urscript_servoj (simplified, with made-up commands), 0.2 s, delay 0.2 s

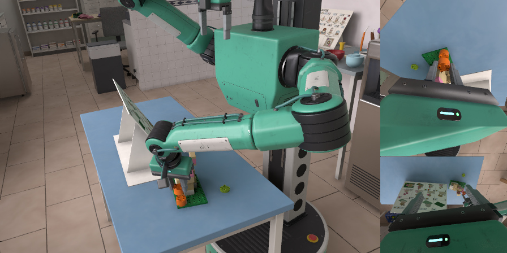R joints 128 17 -67 115 -42 100 -69, 260 -5 467, 0 0 -100, 0 100 0, 110. L joints 94 40 -107 102 110 -73 -86, 528 149 78, -26 -21 -94, 63 -78 0, 31. Torso joints 511. Base. Camera 899 838 645, -47 -77 -43, -83 55 -6
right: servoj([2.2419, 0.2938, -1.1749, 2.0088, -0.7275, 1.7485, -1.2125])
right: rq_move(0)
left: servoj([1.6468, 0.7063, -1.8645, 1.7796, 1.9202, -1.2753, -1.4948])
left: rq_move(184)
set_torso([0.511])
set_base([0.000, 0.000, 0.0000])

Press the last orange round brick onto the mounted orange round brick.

left: servoj([1.6365, 0.7055, -1.8667, 1.7825, 1.9116, -1.2635, -1.4837])
left: rq_move(255)
set_base([0.000, 0.000, -0.0001])
